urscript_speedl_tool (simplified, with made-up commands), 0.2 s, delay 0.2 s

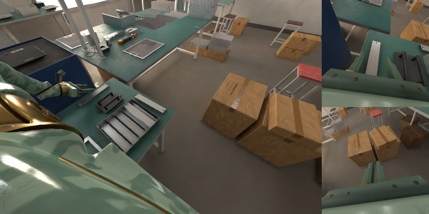R 530 345 96, 57 58 58, 71 0 -70, 9. L -455 499 538, 45 57 69, 84 0 -55, 56. Base. Head 35 52. Camera 573, 0 79 62, 100 0 0

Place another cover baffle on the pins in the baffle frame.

right: speedl(in_tool([0.000, 0.000, 0.000, 0.00, 0.00, 0.00]), a=5)
right: rq_move(233)
left: speedl(in_tool([0.000, 0.000, 0.000, 0.00, 0.00, 0.00]), a=5)
left: rq_move(125)
set_base([0.006, -0.001, 0.00])
set_head([0.00, 0.00])
